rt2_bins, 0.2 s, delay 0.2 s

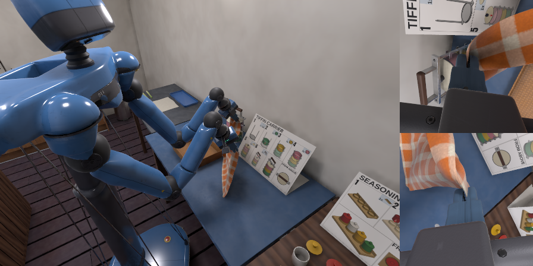R 537 88 1138, 44 26 -86, 87 11 48, 3. L 585 358 1137, 50 29 -82, -71 -41 -58, 2. Base. Camera 403 -655 1749, -2 82 -57, 100 -1 -6

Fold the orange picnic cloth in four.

0 163 129 141 124 117 141 254 132 134 142 129 125 128 255 128 128 128
